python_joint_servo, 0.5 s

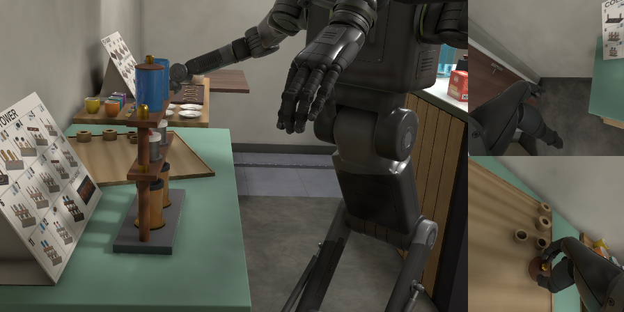R joints 121 132 -132 67 91 -30 -21, 63 -773 37, 0 0 -100, 72 -69 0, 32, tips 15 23 124, 24 70 125, 6 70 125, -10 40 66, -21 40 59. L joints 114 49 -110 109 71 -65 66, 509 199 345, 0 0 -100, -100 0 0, 96, tips 15 12 123, 21 -106 124, 4 -106 125, -13 -107 122, -28 -104 102. Torso joints 379. Base. Camera 1139 632 528, -70 -65 -31, -69 72 4
right.servo_j([2.107, 2.310, -2.312, 1.170, 1.589, -0.520, -0.367])
right.gripper.move(0.032)
right.move_thumb(0.015, 0.023, 0.124)
right.move_index(0.024, 0.070, 0.125)
right.move_middle(0.006, 0.070, 0.125)
right.move_ring(-0.010, 0.040, 0.066)
right.move_little(-0.021, 0.040, 0.059)
left.servo_j([1.990, 0.849, -1.917, 1.899, 1.234, -1.141, 1.153])
left.gripper.move(0.096)
left.move_thumb(0.015, 0.012, 0.123)
left.move_index(0.021, -0.106, 0.124)
left.move_middle(0.004, -0.106, 0.125)
left.move_ring(-0.013, -0.107, 0.122)
left.move_little(-0.028, -0.104, 0.102)
torso.move(0.379)
base.move(0.000, 0.000, 0.000)

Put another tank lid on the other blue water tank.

right.servo_j([2.110, 2.310, -2.312, 1.167, 1.590, -0.520, -0.370])
right.gripper.move(0.015)
right.move_thumb(0.015, 0.032, 0.124)
right.move_index(0.024, 0.064, 0.125)
right.move_middle(0.006, 0.060, 0.125)
right.move_little(-0.021, 0.039, 0.059)
